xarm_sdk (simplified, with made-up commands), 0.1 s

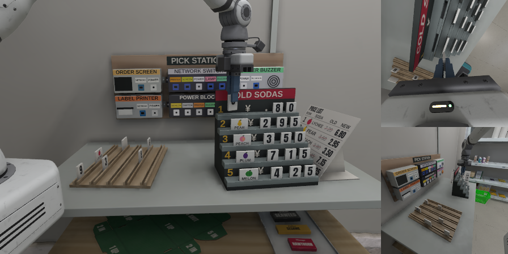R 519 -416 240, 0 1 -100, -78 -63 -1, 4. Camera -226 -404 337, 96 15 -24, 15 -99 -1
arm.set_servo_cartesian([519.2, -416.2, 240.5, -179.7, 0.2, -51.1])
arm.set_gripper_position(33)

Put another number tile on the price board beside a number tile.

arm.set_servo_cartesian([545.9, -462.4, 246.0, -180.0, 0.1, -61.2])
arm.set_gripper_position(2)
